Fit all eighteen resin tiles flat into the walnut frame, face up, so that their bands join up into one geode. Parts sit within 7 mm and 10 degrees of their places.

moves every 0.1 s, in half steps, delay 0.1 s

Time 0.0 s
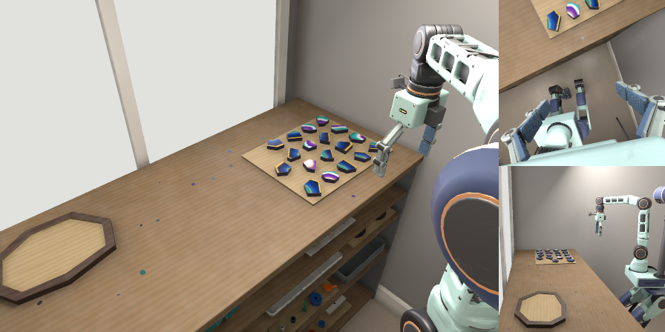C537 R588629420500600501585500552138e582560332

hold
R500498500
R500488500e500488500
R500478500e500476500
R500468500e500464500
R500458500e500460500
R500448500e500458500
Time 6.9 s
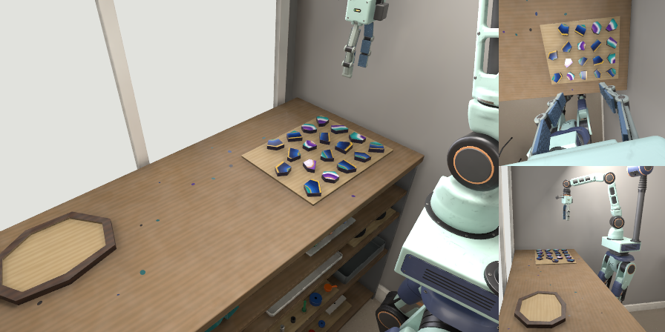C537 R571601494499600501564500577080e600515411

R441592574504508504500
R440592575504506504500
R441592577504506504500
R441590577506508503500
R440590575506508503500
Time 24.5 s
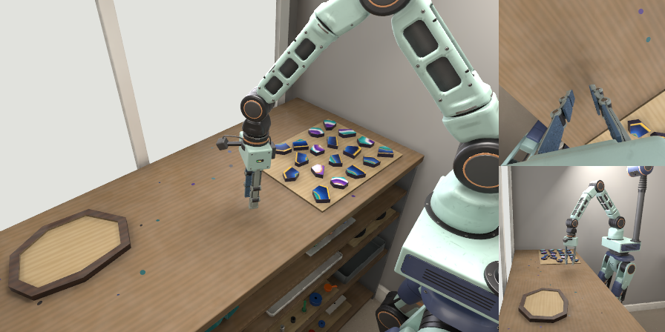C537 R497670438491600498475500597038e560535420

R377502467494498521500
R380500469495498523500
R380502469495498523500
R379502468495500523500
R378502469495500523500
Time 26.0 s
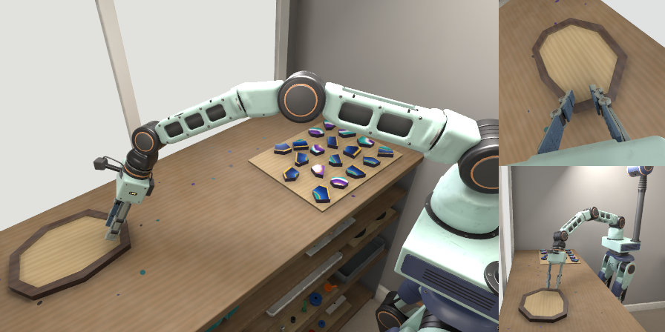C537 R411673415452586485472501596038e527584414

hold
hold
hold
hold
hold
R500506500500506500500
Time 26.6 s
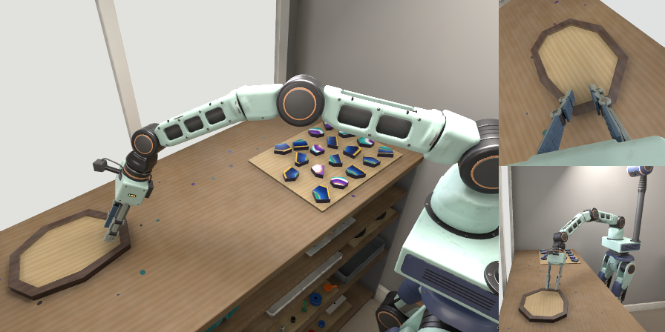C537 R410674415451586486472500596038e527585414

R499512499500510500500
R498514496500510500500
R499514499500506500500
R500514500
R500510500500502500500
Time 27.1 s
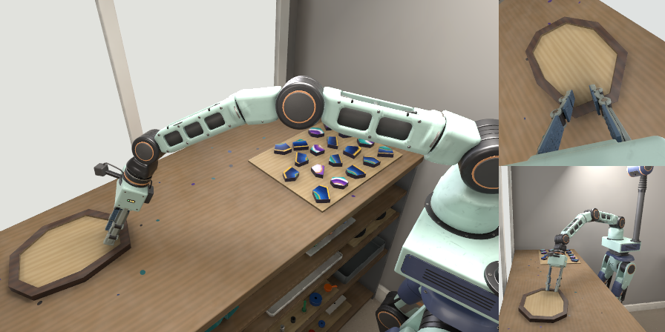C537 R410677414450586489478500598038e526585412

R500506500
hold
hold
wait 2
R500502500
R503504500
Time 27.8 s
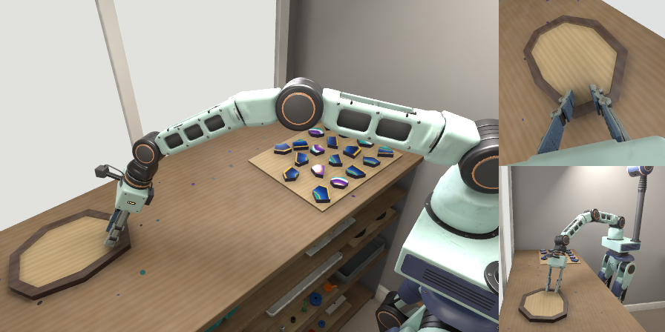C537 R410678414450586489479500598038e526586412

R510504501
R521504506501500499500
R533504509501500496500
R541506512500500494500
R553510514500500492500
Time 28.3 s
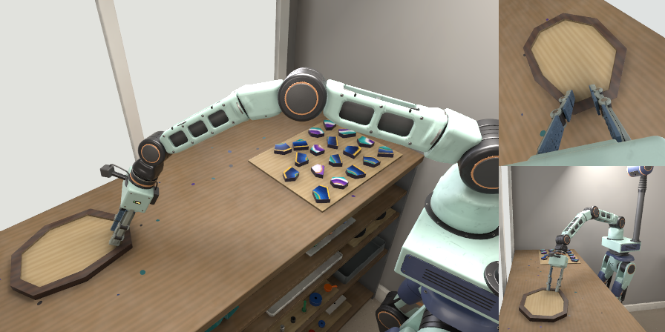C537 R413678415450586490479499598038e527581413

R564514517501500490500
R565518515501500490500
R568524515501502487500
R571530518500500486500
R573534519501500484500
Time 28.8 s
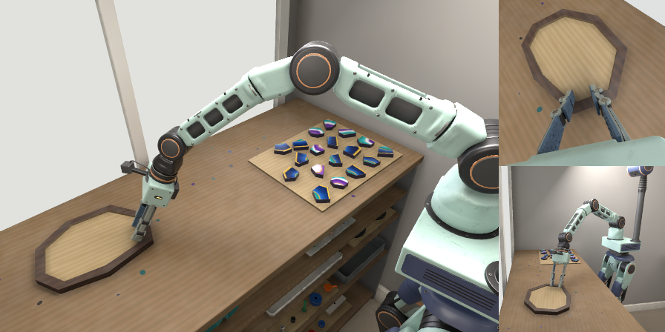C537 R427678419454588491479498598038e532570417

R583536520499502480500
R588540520498502479500
R588542520498502479500
R580542518498502479500
R587544519498504476500
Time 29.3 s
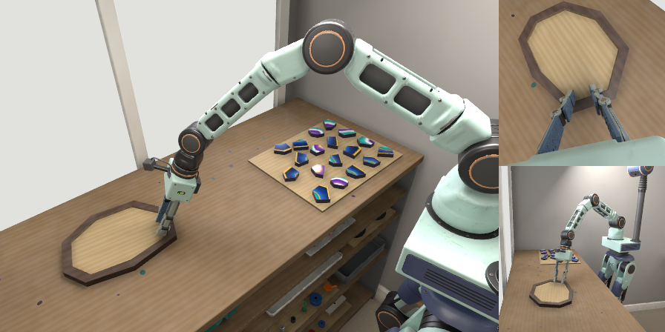C537 R442678423459591494478497597038e538560420

R593544522498504476500
R594544520495502476500
R591544520495502476500
R594542520496504475500
R597540520496504475500
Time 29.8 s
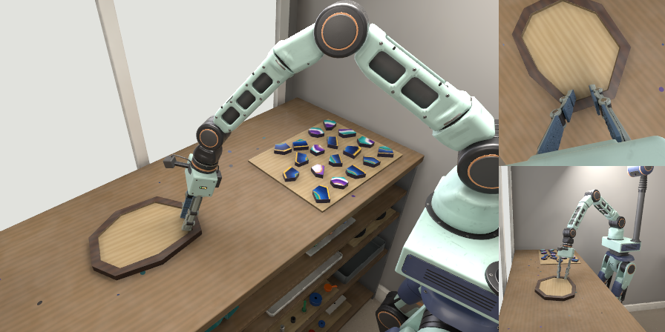C537 R458679427468595496477496597038e543553420

R595540521495504476500
R594538520497504477500
R595534519497504477500
R593532522498502479500
R580526520501500482500
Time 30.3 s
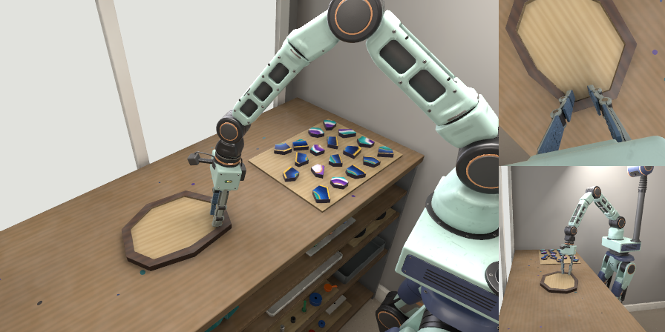C537 R479679433480598497479499598038e549546421

R574522515501500482500
R583520518502500483500
R578518516501498487500
R568516515500498489500
R571514515500500489500
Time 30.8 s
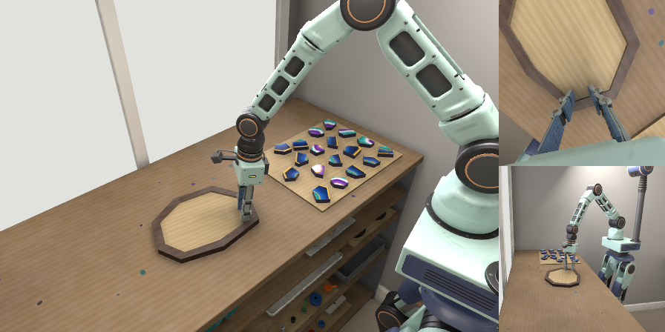C537 R496680437489599499479499598037e554541421

R577512518501500487500
R563510515501500490500
R561508514500500492500
R561508514500500492500
R551506513500500492500
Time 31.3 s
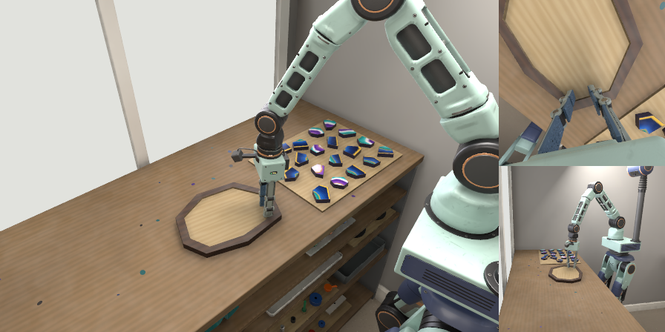C537 R512680441497600500478499598037e559537422

R536506509
R527506506
R516504504
hold
R503504500500500497500
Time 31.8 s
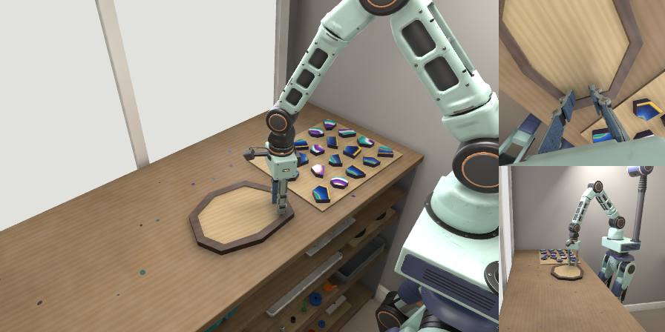C537 R519680443499600500478500598037e562535423

hold
hold
R503482500500500500532
R509464505
R528448526500504500500
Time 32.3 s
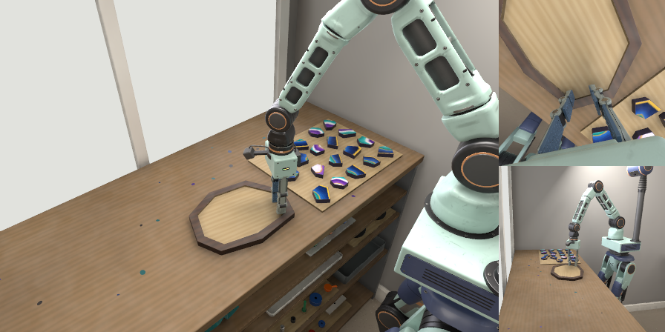C537 R520677443500600500478500598043e562534423

R549448550499508499500
R570466569499512499500
R583486581500514500500
R587498585500514500500
R589500587499514499500
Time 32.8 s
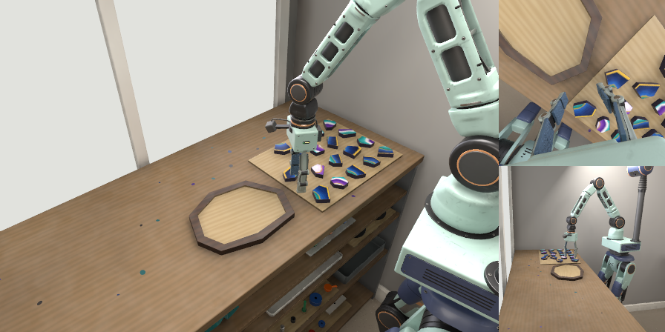C537 R536668459499600500488500599070e576528425

R589502587500516497500
R587500585501516499500
R587500585501516499500
R590500588501516499500
R589502587500516500500
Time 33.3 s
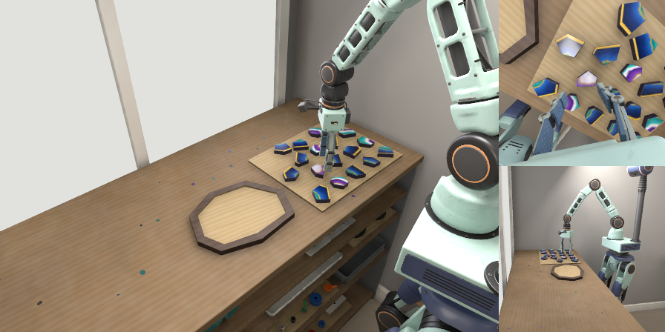C537 R561668483500600499502501600070e587529436

R587502585500514500500
R586504584501512499500
R581508580501512499500
R561518561
R542524540503504500500
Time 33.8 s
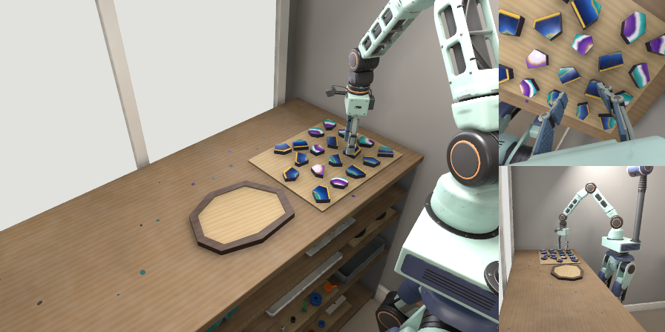C537 R583670505500600499515501599070e598534447

R519522518
R506516506
hold
hold
hold
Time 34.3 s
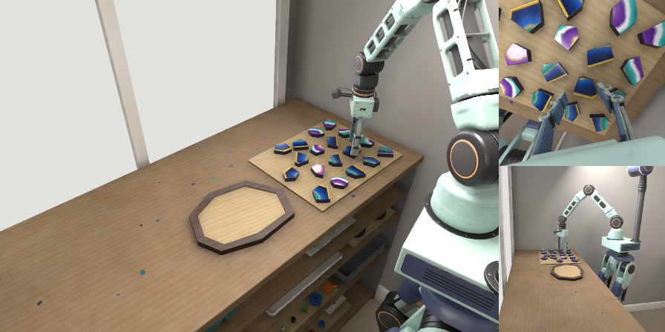C537 R587674509500600500515500599070e601538452

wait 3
R500502500
R500506500
R500508500
R500508500
R501510501
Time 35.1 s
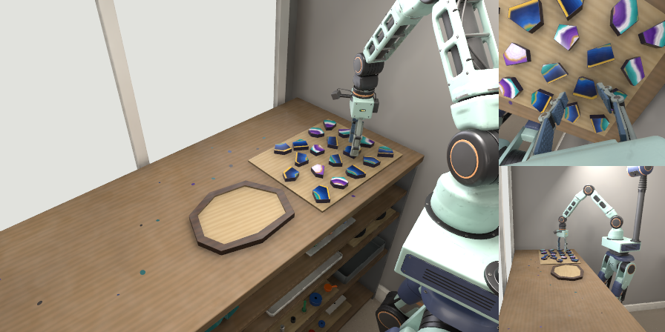C537 R587675509500600500515500599070e600539452

R501510501
R500508500
R500508500
R500508500
R500508500
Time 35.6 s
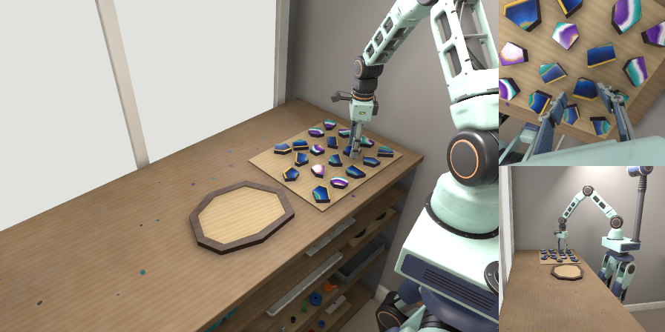C537 R587677509500600500515500599070e600540453

R500508500
R500510500
R500510500
R500508500
R500508500
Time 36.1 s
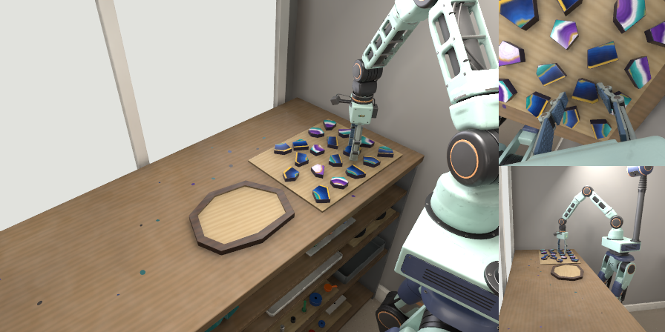C537 R587680509500600500515500599070e600542455

R500508500
R500508500
R500508500
R500500500
hold
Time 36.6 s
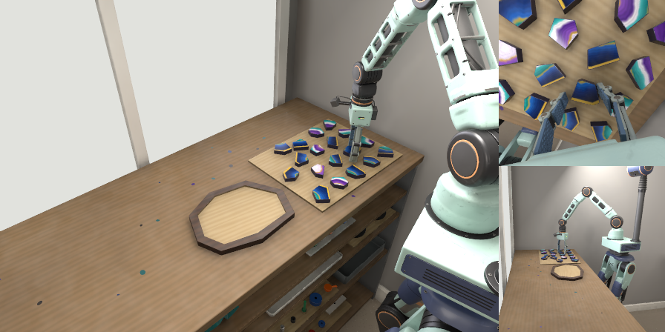C537 R587681509500600500515500599070e600542455

hold
hold
hold
hold
R500490500
R500484500
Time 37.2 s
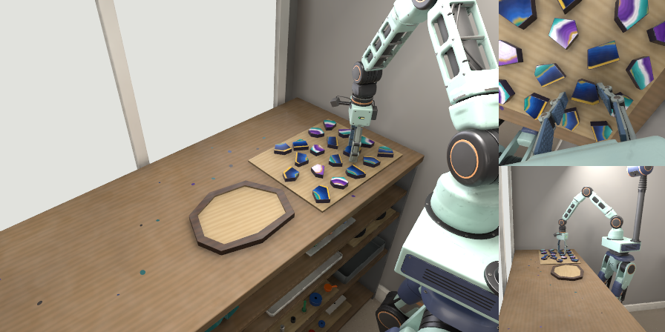C537 R587681509500600500515500599070e600542455

R500488500
R500496500
hold
hold
R500500500499500499484
hold
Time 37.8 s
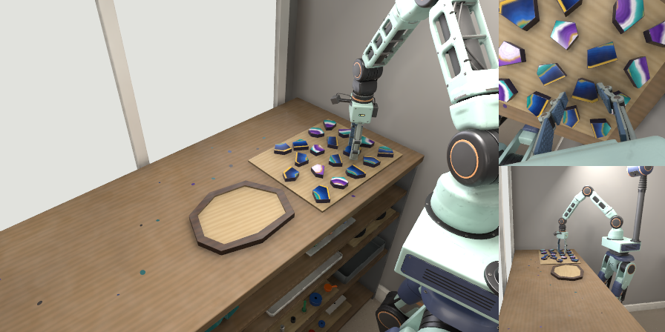C537 R587679509500600500515500599070e600541454

R500500500500500500500
hold
R500500500500500500493
hold
R499488499500502500500
